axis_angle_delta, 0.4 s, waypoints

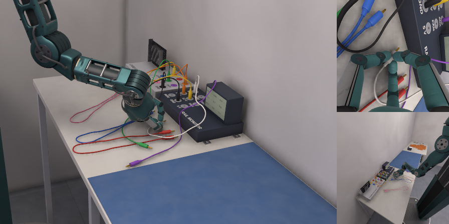R 379 -289 16, 72 -11 -69, 21 -91 37, 8, tips 0 -13 151, 8 5 150, -12 7 151. Base. Camera -589 -1072 677, 71 54 -45, 63 -77 6

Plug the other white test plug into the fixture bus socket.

position: 0.1 0.0 2.6; rotation: 0.32 0.88 -0.35 0.3; gripper: 0.4; thumb: 0.0 0.0 0.1; index: 0.0 0.0 0.0; middle: 0.4 -0.2 -0.2
base: 0.0 0.0 0.0
